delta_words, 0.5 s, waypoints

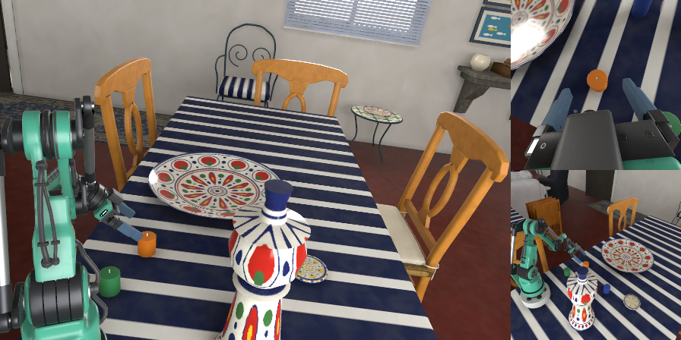R -197 514 717, 64 71 30, 43 0 -90, 76. Camera 598, 6 44 90, 99 -13 0

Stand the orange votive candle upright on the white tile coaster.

R right 32 down 55 away 15 tipaway 0
